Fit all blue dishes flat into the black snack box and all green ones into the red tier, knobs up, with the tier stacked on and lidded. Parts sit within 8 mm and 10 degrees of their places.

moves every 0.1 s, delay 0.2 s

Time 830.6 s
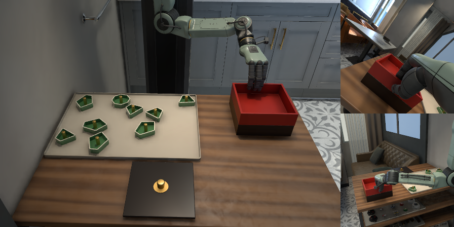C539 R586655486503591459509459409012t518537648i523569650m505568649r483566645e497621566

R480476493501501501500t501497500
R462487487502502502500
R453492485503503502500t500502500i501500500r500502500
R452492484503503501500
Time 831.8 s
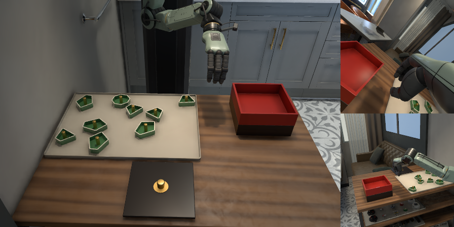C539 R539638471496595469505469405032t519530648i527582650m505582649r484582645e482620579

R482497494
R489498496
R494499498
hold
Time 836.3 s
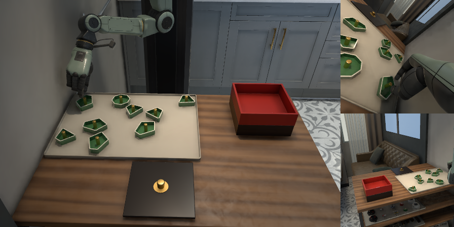C539 R414662484482598495489493401010t519535648i521577650m508553590r487548580e490621569

R501506499
R502512499
R501514500
R501512500t500501500
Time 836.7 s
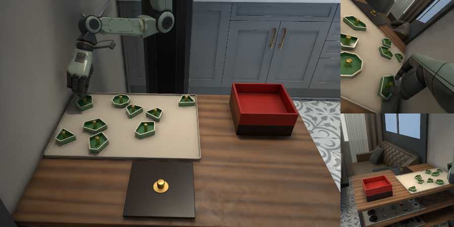C539 R414665484482598495489493401010t519535648i521577650m508553590r487548580e490621569

R500508500t500505500i500497500
R500504500
R500502500t500504500i500496500
Rt500504500i500496500
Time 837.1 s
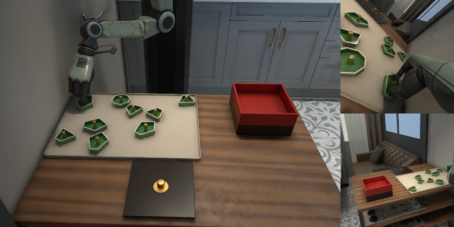C539 R414668484482598495489493401006t519539648i521575650m508553590r487548580e491621569

Ri500496500
Rt500504500i500496500
Rt500499500i500499500
R500499500t500503499i500497499m500500499r500500499
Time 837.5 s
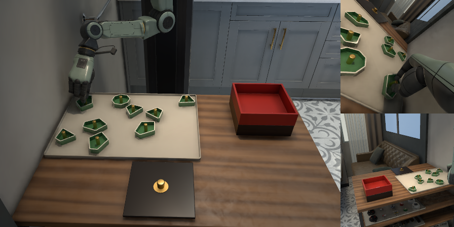C539 R414669484482598495489493401001t519542649i521571650m508553590r487548580e491621570

R500493500t501507498i501493498m500499496r500500496
R501485499
R510480495500501500500t501508498m500500496r500500496
R522479490500503500500i501493498m500500496r500500497
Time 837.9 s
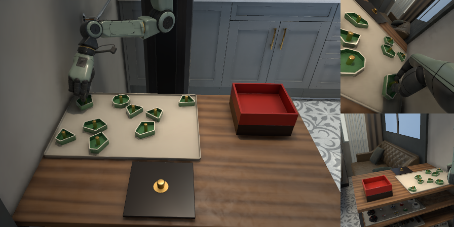C539 R414665484482598495489493401000t520542648i521570650m508552587r487548577e491621569

R534482485500504500500m500500496r500500497
R543486481500505499500m500500496r500501497
R545490481500505499500m500500496r500501497
R544492482500505500500
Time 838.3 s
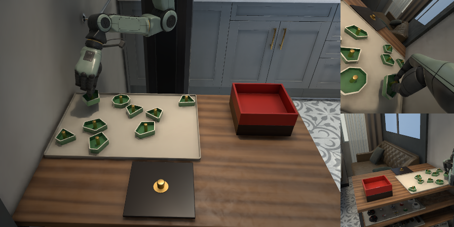C539 R426658479481598496484493401000t520542648i521570650m508552583r487548573e493621572

R543494483500505500500m500500496r500501497
R543494483499505499500
R543494484499505499500
R543494485500504500500m500501498r500501498
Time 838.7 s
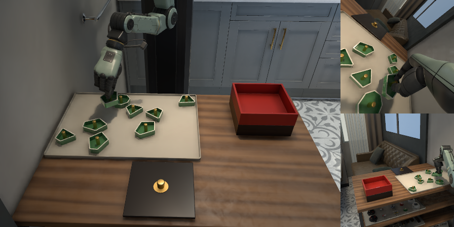C539 R448655470481598498475493403000t520542649i521570650m508553577r486550569e494621578

R543494486500504499500
R544494486500505499500
R545494486500505499500
R547494486500505499500
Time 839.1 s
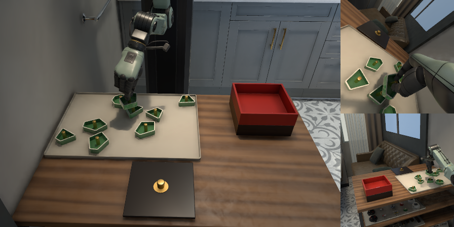C539 R467652463481598500468493406000t520542649i521570650m508554576r486551567e490621576

R549494486500506499500
R550493487500506499500
R551492487500505499500
R551492488500505499500
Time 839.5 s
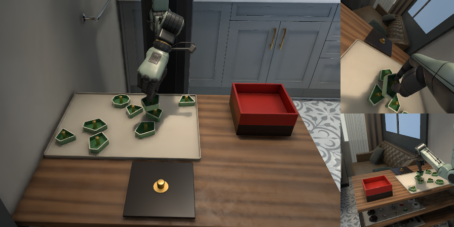C539 R489649457481598501459493409000t520542649i521570650m508554576r486551567e490621566

R551493490501506499500
R551493491501506500500
R551493491501506500500
R551493492501506499500
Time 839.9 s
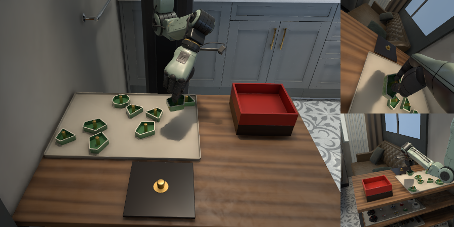C539 R511646453481598502451493413000t520542649i521570650m508554576r486551567e498620553

R552493493500505499500
R551492494500505499500
R551492495500506499500
R552493496501506499500
